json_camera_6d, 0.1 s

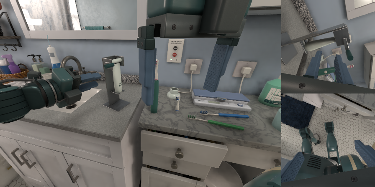R 66 -7 181, 0 89 46, 94 -16 31, 110. L -154 -45 390, 54 -31 78, 47 -66 -59, 28. Camera 306, 0 -89 -46
{"right": {"position": [0.066, -0.007, 0.181], "rotation": [-0.353, -0.432, 0.830, 0.936, -0.160, 0.314], "gripper": 0.110}, "left": {"position": [-0.154, -0.045, 0.390], "rotation": [-0.697, -0.687, 0.204, 0.473, -0.655, -0.589], "gripper": 0.028}}

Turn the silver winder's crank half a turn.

{"right": {"position": [0.066, -0.007, 0.181], "rotation": [-0.353, -0.432, 0.830, 0.936, -0.160, 0.314], "gripper": 0.110}, "left": {"position": [-0.152, -0.063, 0.387], "rotation": [-0.800, -0.477, 0.363, 0.243, -0.812, -0.531], "gripper": 0.028}}
